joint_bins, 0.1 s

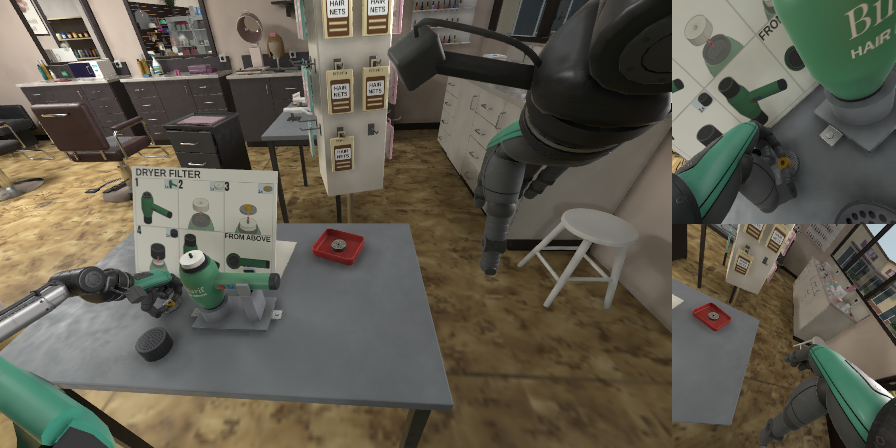R joints 121 34 -83 120 -100 95 -96, 425 -25 355, 0 0 -100, 100 0 0, 96, tips 15 -12 123, 21 106 124, 4 106 125, -13 107 122, -28 104 102. L joints 144 119 -146 88 80 -40 -18, 375 601 -1, 0 0 -100, -100 -9 0, 6, tips 17 -30 106, 18 -60 108, 6 -43 74, -10 -40 66, -22 -39 60. Torso joints 235. Base. Camera 144 34 542, 74 33 -59, 37 -93 -5

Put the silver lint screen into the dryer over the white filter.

128 128 128 128 128 128 128 255 128 128 128 128 128 128 128 128 128 128 128 128 128 128 128 128 128 128 128 128 128 128 5 128 127 128 128 129 128 128 128 126 128 128 126 128 128 126 128 128 128 128
